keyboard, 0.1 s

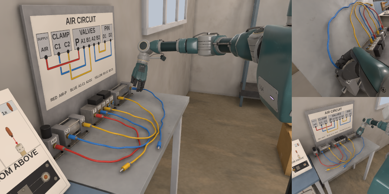R -36 410 1156, -23 92 30, -5 30 -95, 1, tips 16 36 125, 25 51 126, 7 54 126, -10 40 61, -21 40 55. Base. Camera 454, 0 37 93, 100 0 0

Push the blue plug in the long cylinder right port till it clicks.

> a2 r2 x1 little 0 0 -1
